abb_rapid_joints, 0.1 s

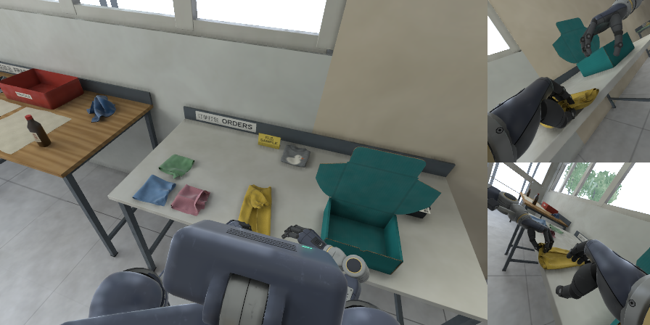R joints 7 5 17 108 65 -85 -57, 448 -141 92, 29 48 -83, 60 59 54, 65, tips 15 6 125, 21 87 126, 4 87 125, -13 87 122, -27 89 109. L joints 68 21 -87 88 95 -38 -71, 499 23 23, 33 -59 -74, -50 55 -67, 5, tips 16 -38 123, 21 -57 124, 4 -59 125, -12 -55 122, -27 -57 109. Torso joints 547. Base. Camera -62 0 923, 75 7 -66, 13 -99 4
T_ROB_R: MoveAbsJ [6.7,4.7,17.3,108.4,65.0,-85.4,-56.9], vmax, fine, tool0;
T_ROB_R: g_MoveTo 65.3;
T_ROB_R: Set_thumb [14.9,6.4,124.6];
T_ROB_R: Set_index [20.8,86.8,125.7];
T_ROB_R: Set_middle [3.8,86.6,125.3];
T_ROB_R: Set_ring [-12.5,87.0,121.9];
T_ROB_R: Set_little [-27.4,89.5,109.1];
T_ROB_L: MoveAbsJ [68.2,21.3,-87.2,87.6,94.9,-37.5,-71.4], vmax, fine, tool0;
T_ROB_L: g_MoveTo 5.3;
T_ROB_L: Set_thumb [15.8,-37.6,122.6];
T_ROB_L: Set_index [21.0,-56.6,124.0];
T_ROB_L: Set_middle [3.7,-59.3,124.6];
T_ROB_L: Set_ring [-12.2,-55.3,121.5];
T_ROB_L: Set_little [-27.0,-57.4,109.1];
Set_torso [546.7];
Set_base [0.0,0.0,0.0];

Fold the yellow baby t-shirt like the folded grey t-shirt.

T_ROB_R: g_MoveTo 65.2;
T_ROB_R: Set_thumb [14.9,6.5,124.6];
T_ROB_R: Set_index [20.8,86.9,125.7];
T_ROB_R: Set_middle [3.8,86.8,125.3];
T_ROB_R: Set_ring [-12.5,87.2,121.9];
T_ROB_L: MoveAbsJ [68.6,21.2,-87.4,87.7,94.9,-37.7,-71.5], vmax, fine, tool0;
T_ROB_L: g_MoveTo 6.0;
T_ROB_L: Set_thumb [15.8,-38.3,122.6];
T_ROB_L: Set_index [21.0,-55.7,124.6];
T_ROB_L: Set_middle [3.7,-57.8,124.6];
T_ROB_L: Set_ring [-12.2,-55.1,121.5];
T_ROB_L: Set_little [-27.0,-57.1,109.1];
